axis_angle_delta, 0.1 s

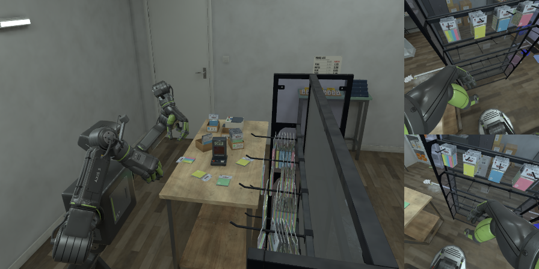R 315 -149 556, -11 48 -87, 99 0 -13, 19, tips 15 30 125, 24 64 125, 6 64 125, -10 40 66, -22 39 60. L 312 154 552, -13 -46 -88, -99 -1 15, 19, tips 15 -30 124, 24 -64 125, 7 -64 125, -10 -40 66, -22 -39 59. Base. Camera 690 -987 1091, -20 89 -40, 98 20 -4

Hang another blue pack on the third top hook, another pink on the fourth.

right position: 0.1 0.1 0.0; rotation: 0.26 0.96 -0.11 0.1; gripper: 1.9; thumb: 0.0 -0.1 0.0; ring: 0.0 0.0 -0.1; little: 0.0 0.0 0.0
left position: 0.1 0.1 0.0; rotation: -0.76 0.63 0.13 0.1; gripper: 1.9; thumb: 0.0 0.0 0.0; index: 0.0 0.0 0.0; ring: 0.0 0.0 0.0; little: 0.0 0.0 0.0
base: -3.6 5.3 0.5
